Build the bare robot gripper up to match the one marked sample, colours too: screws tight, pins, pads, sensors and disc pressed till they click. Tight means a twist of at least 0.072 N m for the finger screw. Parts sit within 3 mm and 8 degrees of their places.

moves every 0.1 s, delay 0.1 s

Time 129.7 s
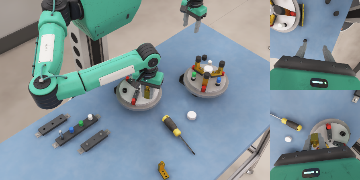C548 R510752466501600500406501533022e422706431 L565735550500600500434500575056e611679631

R478502511
R487502507500498500500
R494501504500499500500
hold
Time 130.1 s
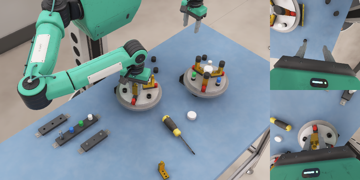C548 R502753470501600501405501530022e417707431 L565735550500600500434500575056e611679631

R499499500
hold
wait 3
R500499501
hold
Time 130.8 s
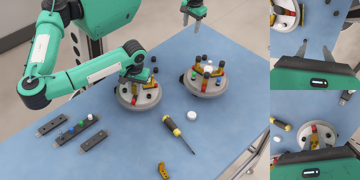C548 R501753470500600501405500530022e417707431 L565735550500600500434500575056e611679631

hold
hold
R499500500
R499502500
R499504501
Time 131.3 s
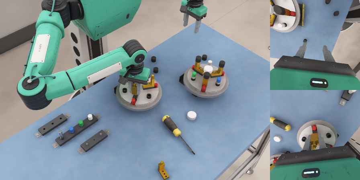C548 R502754470500600501405500530022e417707431 L565735550500600500434500575056e611679631

R499504501
R499504501500501500500
R499504501
R499504501
